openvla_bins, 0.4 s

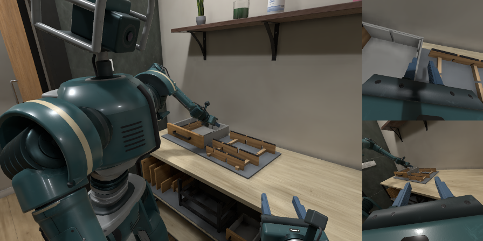R 240 196 494, 21 -35 91, 98 2 -21, 60. L 216 26 1269, 64 36 69, 65 22 -72, 28. Base. Camera 1411, -5 -94 -34

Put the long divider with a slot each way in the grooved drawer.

128 128 128 128 128 128 140 145 131 117 125 81 111 66 128 128 128
